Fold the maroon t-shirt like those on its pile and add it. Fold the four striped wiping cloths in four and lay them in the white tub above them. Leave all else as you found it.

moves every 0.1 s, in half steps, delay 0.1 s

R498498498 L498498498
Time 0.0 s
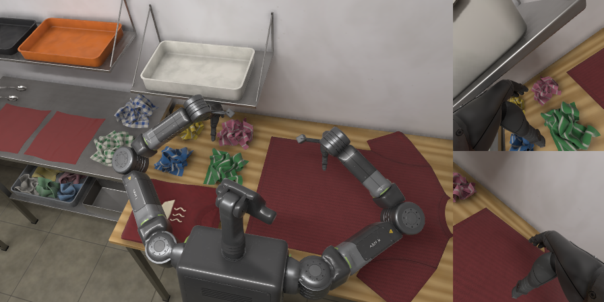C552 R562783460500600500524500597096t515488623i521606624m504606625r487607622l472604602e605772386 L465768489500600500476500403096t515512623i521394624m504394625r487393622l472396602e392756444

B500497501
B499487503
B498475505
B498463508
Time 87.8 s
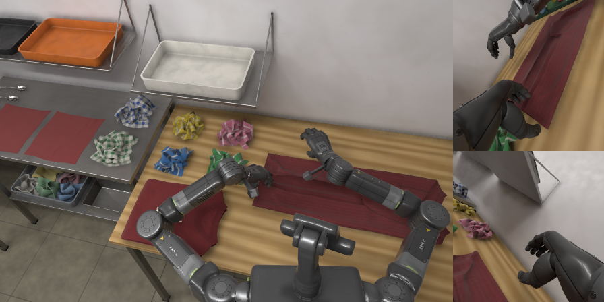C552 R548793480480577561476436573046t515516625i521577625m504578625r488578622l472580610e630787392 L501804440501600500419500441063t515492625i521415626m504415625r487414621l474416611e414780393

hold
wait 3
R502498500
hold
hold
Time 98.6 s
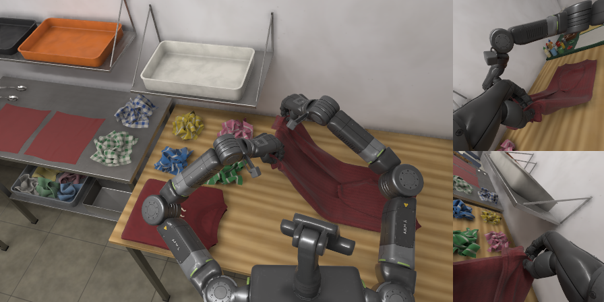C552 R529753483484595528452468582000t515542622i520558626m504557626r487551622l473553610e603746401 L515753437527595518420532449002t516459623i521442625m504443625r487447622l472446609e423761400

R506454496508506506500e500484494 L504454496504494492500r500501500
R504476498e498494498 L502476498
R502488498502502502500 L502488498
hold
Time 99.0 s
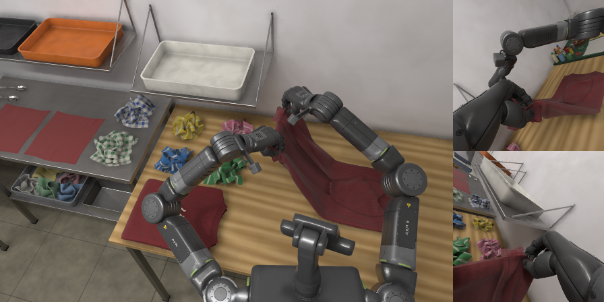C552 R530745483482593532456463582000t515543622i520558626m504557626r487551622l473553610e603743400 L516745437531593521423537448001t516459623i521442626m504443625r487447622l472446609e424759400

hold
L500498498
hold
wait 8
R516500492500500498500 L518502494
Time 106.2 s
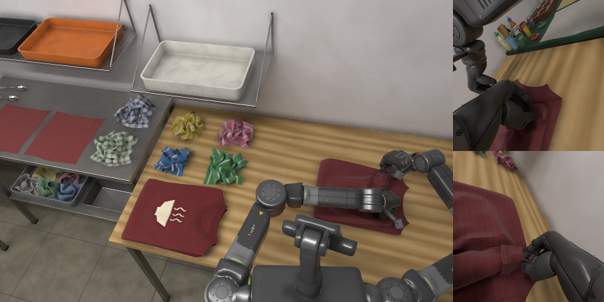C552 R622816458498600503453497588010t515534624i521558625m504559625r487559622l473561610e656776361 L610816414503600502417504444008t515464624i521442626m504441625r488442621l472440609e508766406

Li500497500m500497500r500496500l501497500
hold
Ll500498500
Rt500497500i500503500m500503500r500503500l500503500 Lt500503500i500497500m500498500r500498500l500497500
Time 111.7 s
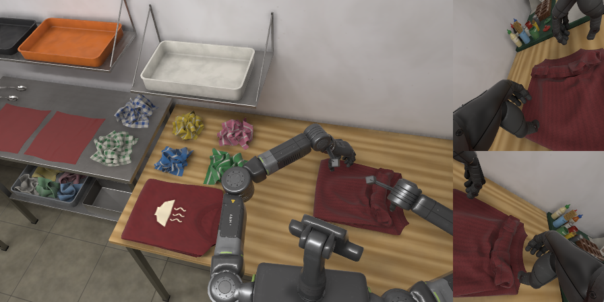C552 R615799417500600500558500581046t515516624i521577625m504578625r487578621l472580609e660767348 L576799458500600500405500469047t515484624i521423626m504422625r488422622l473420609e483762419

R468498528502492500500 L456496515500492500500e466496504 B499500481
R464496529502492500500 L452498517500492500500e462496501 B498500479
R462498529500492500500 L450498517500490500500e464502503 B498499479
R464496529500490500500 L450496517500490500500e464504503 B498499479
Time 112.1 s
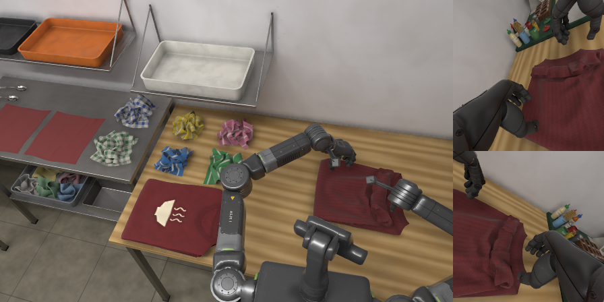C552 R615799417500600500559500581046t515516624i521577625m504578625r487578621l472580609e660765346 L576799458500600500405500469047t515484624i521423626m504422625r488422622l473420609e482761421

R464498531500490500500 L450498517500490500500e462502503 B498500478
R462498533500490500500 L446498521500490500500e456498501 B498500478
R458498533500490498500 L444496519500490500500 B499499477
R458498533502490498500 L444498519500490500500 B499499476
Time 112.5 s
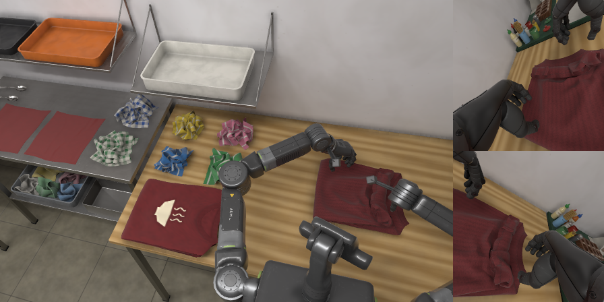C552 R615799417500600499559500581046t515516624i521577625m504578625r487578621l472580609e659765345 L576799458500600500405500469047t515484624i521423626m504422625r488422622l473420609e481761424

R459498535502490500500 L446498521500490500500 B498500476
R457498535500490500500 L442498521500490500500 B498500476
R453496535500488500500 L438496521500490500500 B498499475
R455496535500488500500 L440498521500490500500 B498499475
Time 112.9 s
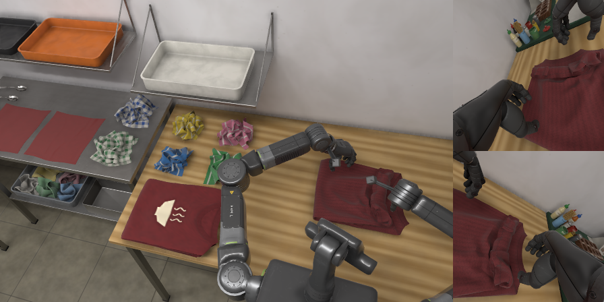C552 R615799417500600500559500581046t515516624i521577625m504578625r487578621l472580609e657764343 L576799458500600500405500469047t515484624i521423626m504422625r488422622l473420609e480761427

R457498537502490500500 L442500521500488500500e456498499 B498499475
R457498537502490500500 L442498521500488500500e452496497 B498500475
R455498537500488500500 L442496521500488500500e454498497 B498500475
R455498535500488500500 L442496521500490500500e456504497 B498500475
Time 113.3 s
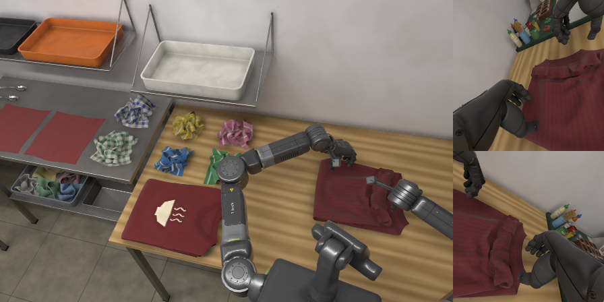C552 R616799417500600500559500581046t515516624i521577625m504578625r487578621l472580609e655764340 L577799458500600500405500469047t515484624i521423626m504422625r488422622l473420609e479761429

R457496535500490500500 L442498521500490500500e458502497 B498499475
R457498535500490500500 L442498521500490500500 B498499475
R460498533500490500500 L444498519500490500500 B498499476
R460498533502490500500e478492534 L446498519500490500500 B498499477
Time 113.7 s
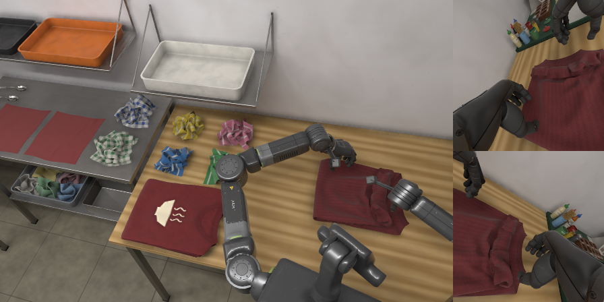C552 R616799417500600499559500581046t515516624i521577625m504578625r487578621l472580609e653764338 L577799458500600500405500469047t515484624i521423626m504422625r488422622l473420609e478762431

R460498533502490500500 L446498519500490500500 B498500476
R462496533502490500500 L448498519500490500500 B498500477
R462498533500490500500 L448498519500490500500 B499500477
R464498531500490500500 L450498519500490502500 B499499479
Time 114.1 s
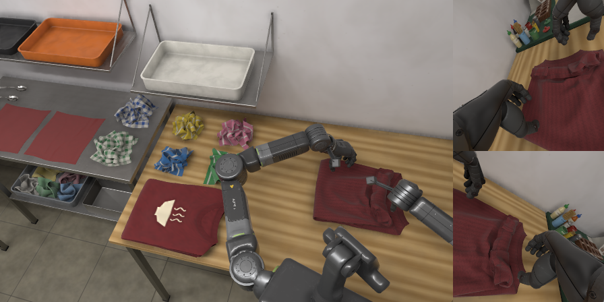C552 R616799417500600500559500581046t515516624i521577625m504578625r487578621l472580609e650762335 L577799458501600500405501469047t515484624i521423626m504422625r488422622l473420609e478763433

R466498530500490500500 L454498517500492502500 B498499479
R466498528502492500500 L456496515500492500500e464498493 B498499480
R468496526502492500500 L456494513500492500500 B499500480
R470498526500492500500 L458496515500492500500 B499500482
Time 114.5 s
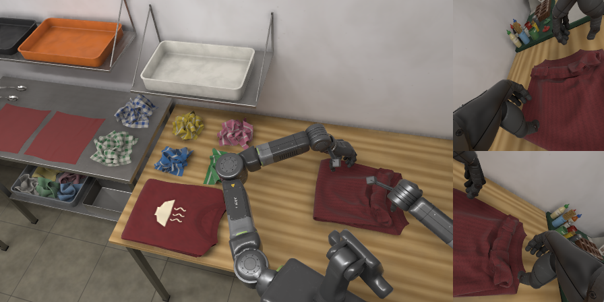C552 R616799417500600500559500581046t515516624i521577625m504578625r487578621l472580609e648762333 L577799458500600500405500469047t515484624i521423626m504422625r488422622l473420609e478763434

R472500526500492500500 L460500515500492500500 B498500482
R472498524500492500500 L462498513500492500500 B498499484
R474494520502494500500 L464496509502494500500 B499499484
R476496518502494500500 L468496512502494500500 B499500486
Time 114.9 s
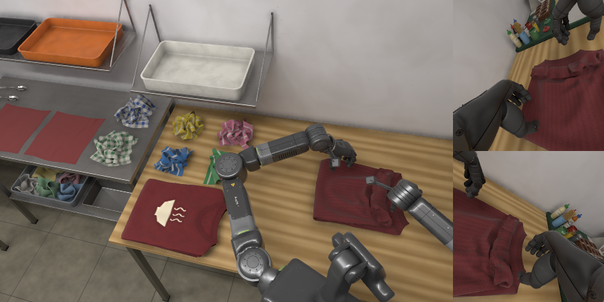C552 R616799417500600500559500581046t515516624i521577625m504578625r487578621l472580609e645763331 L577799458500600500405500469047t515484624i521423626m504422625r488422622l473420609e478764434

R480498518502494500500 L472498510500494500500 B499500486
R480498518500494500500 L472498510500494500500 B499500488
R482496514500496500500 L476496508500496500500 B499500489
R484498512500496500500e488494514 L478496508500496500500 B499500490
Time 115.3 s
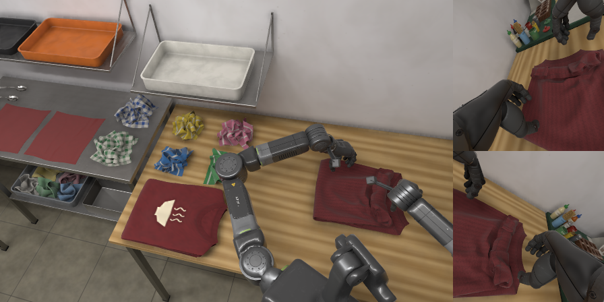C552 R616799417500600500559500581046t515516624i521577625m504578625r487578621l472580609e643763330 L577799458501600500405501469047t515484624i521423626m504422625r488422622l473420609e478764435

R486498510500496500500 L480498506500496502500 B500500491
R490498508 L484498504500496502500 B500500493
R490498508 L488498502 B500499495
R492498506500498500500 L490496502500498500500 B499499496
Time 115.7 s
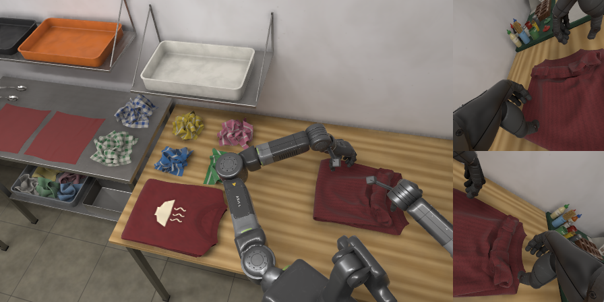C552 R616799417500600499559500581046t515516624i521577625m504578625r487578621l472580609e642762329 L577799458500600500405500469047t515484624i521423626m504422625r488422622l473420609e479765435

L492496500 B499500497
R496498498 B500500498
hold
L500498498
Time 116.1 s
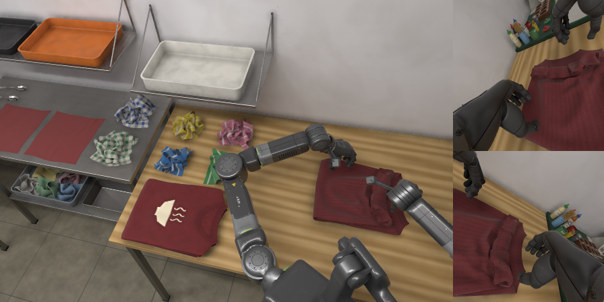C552 R615799417500600500559500581046t515516624i521577625m504578625r487578621l472580609e642762329 L577799458500600500405500469047t515484624i521423626m504422625r488422622l473420609e478765435

R502498498
hold
hold
hold
R480498500500506502500 L510500500500504502500m500501500
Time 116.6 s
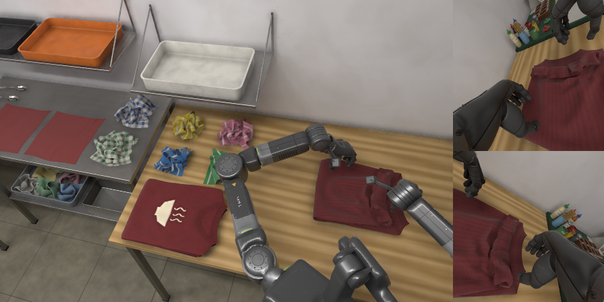C552 R616799417500600500559500581046t515516624i521577625m504578625r487578621l472580609e642762329 L577799458500600500405500469047t515484624i521423626m504422625r488422622l473420609e478765435

R458498501498514502500t500501500r500499500l500499500 L520504502500508504500t500499500i500501500r500501500l500501500
R430500503498524504500m500499500 L534510504500512504500
R416502503496532504500m500500501 L540516505498514506500t500500501l500502500
R412506505496534506500t500505500i500498500m500499500r500499500e435486559 L544518505498516506500t500495500i500503500m500502500r500501500l500501500
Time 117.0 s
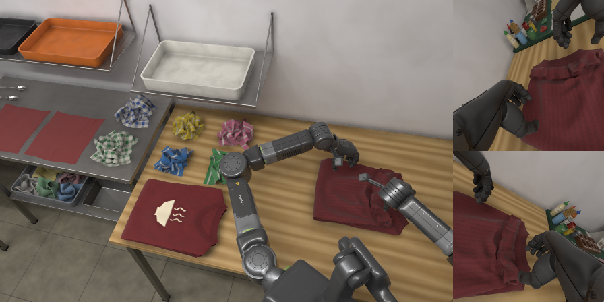C552 R606799418498600498568502573046t515517624i521577625m504577625r487577621l472579609e634761337 L581801459498600500403498475045t515483624i521423626m504423625r488423622l473420609e485765436

R422508505496536506500t500501500i500499500m500498500r500499500l500499500e433472551 L542518505500518508500t500499500i500501500r500501500l500501500
R436510503496536506500t500503499e437462539 L538518505500518508500t500496500i500503500l500501500
R448510501496534506500t500507499i500497500m500497499r500498500l500498500e442468533 L536518503500516508500t500501500i500501500r500501500
R466512500496530506500t500501500i499500500m500499500e456490527 L530520500500516506500i500500499m500501500r500501500l500501500
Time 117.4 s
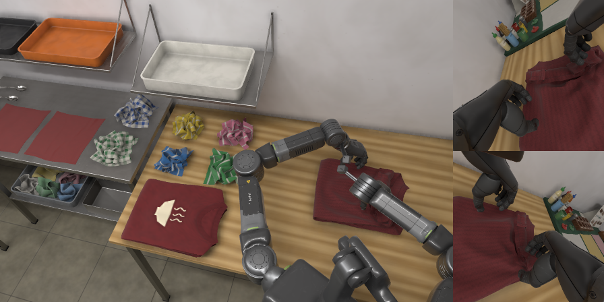C552 R591801419494600496583507555041t515520624i521576625m504576625r487577621l472578609e622755345 L589805460492600499401492487040t515480624i521426626m504425625r488424622l473422609e496766437

R478518500496526508500t500504500i500498500m500499500e468508524 L528522498500516506500t499500500i500500499r500502500l500502500
R488532502496522508500t500497501 L524528498500514506500t500499500m500501500
R492540502498518506500m500498500r500499500l500498500 L522528498500512506500t500498500i500501500m500502500r500502500
R494546500498516504500m500499500 L518528498500512506500t500496500m500501500l500501500
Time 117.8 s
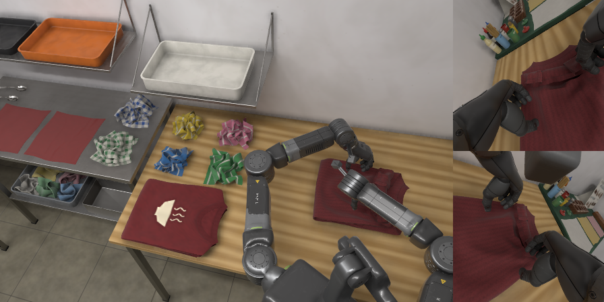C552 R587806420488599495591513539037t515522624i521574625m504574625r487575621l472577609e618758349 L594810461487599499401487497040t515481624i521426625m504426625r488425622l473424609e504768437

R494546500498514506500t500499500i500499500m500499500r500498500 L518526496502512506500t500499500i500500501m500502500l500501500
R498536500498514506500m500499500 L518520496502510506500t500497500m500501500r500501500
R502524498500512504500t500501500 L522514494502510504500t500501500i500501500
R506510496500508502500 L524506490500506502500
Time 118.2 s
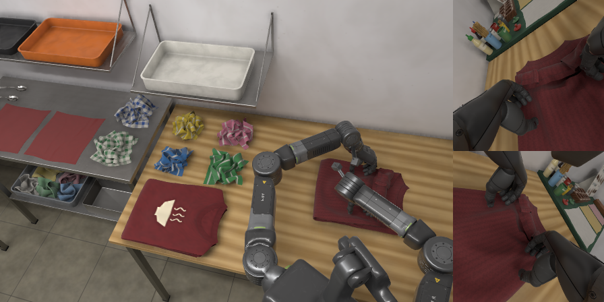C552 R586815420484599495594517530037t515520624i521573625m504573625r487573621l472575609e616763350 L598815461483599501401483504036t515478624i521426626m504427625r488427622l472424609e511769436

R512504492 L526502490t500501500
R520500490 L530498490
R530500486 L534500488
R538500485 L536500487
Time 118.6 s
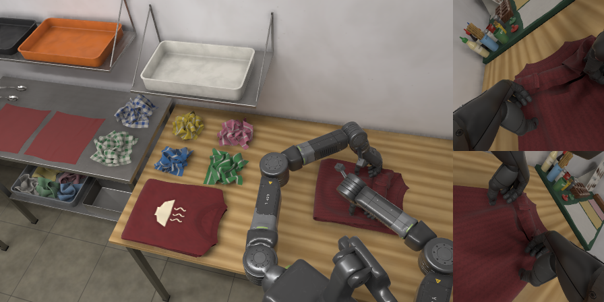C552 R589816419483599495595517527036t515521625i521573625m504572625r487573621l472575609e619764349 L603816460483599501402483506037t515479624i521428625m504427625r488427622l472424609e517770435

R546500483e532496478 L538500487
R552498481 L540498487
R556496479 L542496485
R548498481 L536496487
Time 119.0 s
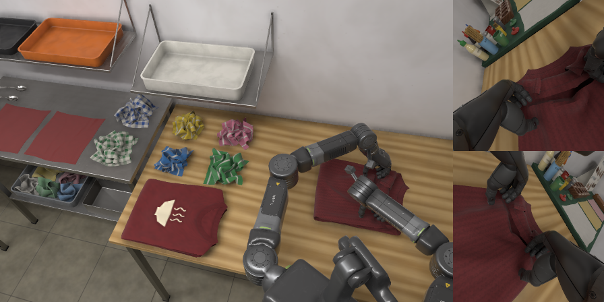C552 R598816416483599495595517527036t515521625i521572625m504572625r487573621l472575609e627763344 L611817458483599501402483506036t515479624i521428625m504428625r488427622l472424609e525770433

R538498485 L528496488e532494486
R520498490 L514498494
hold
R500498496
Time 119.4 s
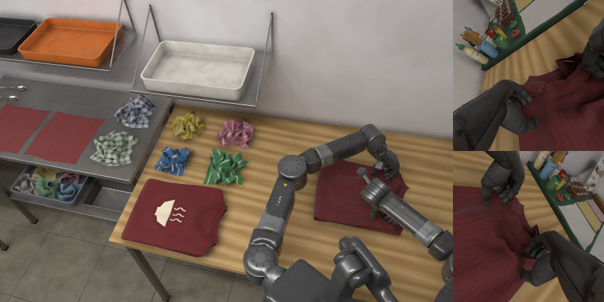C552 R605816414483598495595517528036t515521625i521572625m504572625r487573621l472575609e630763341 L616817456483599501402483506036t515479624i521428625m504428625r488427622l472424609e528769431

hold
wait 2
L500496496
R502498496 L500496496
hold
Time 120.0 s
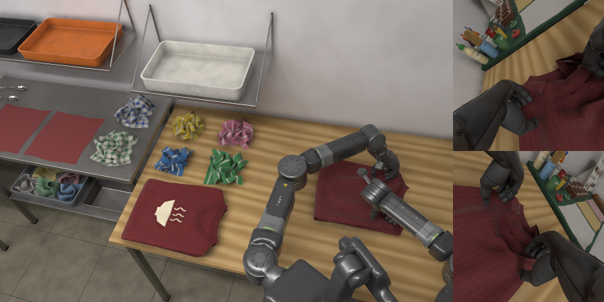C552 R605816414483599495595517527036t515521625i521572625m504572625r487573621l472575609e630763341 L616817456483599501402483506036t515479624i521428625m504428625r488427622l472424609e528769431

R502498496 L502496496
hold
hold
hold
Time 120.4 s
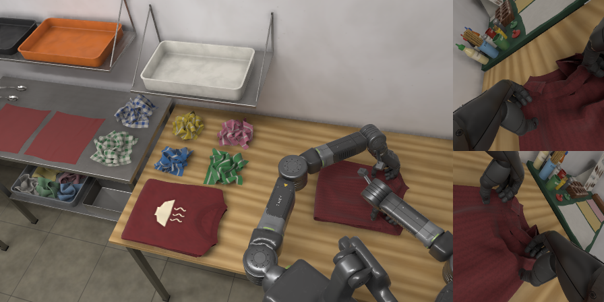C552 R605817414483599495595517527036t515521625i521572625m504572625r487573621l472575609e630763341 L616817456483599501402483506036t515479624i521428625m504428625r488427622l472424609e529769431

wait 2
R506498494 L506498494
R514498492 L512500492500498498500
R524498488502500498500 L524500488500498494500
R532500486502500496500 L530500488500496492500
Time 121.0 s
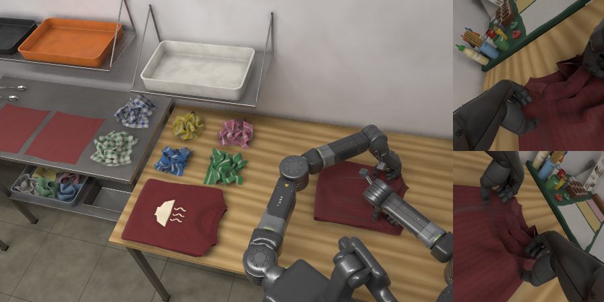C552 R607817413484599495595517527036t515521625i521572625m504572625r487573621l472575609e632763339 L619817455484599501401484505036t515479624i521428625m504428625r488427622l472425609e530769431

R534500484 L534500486500496492500
R534500482500500496500 L534502486500496492500
R536502483500500496500 L534502486500496494500
R538502485502500496500 L536500485500498494500
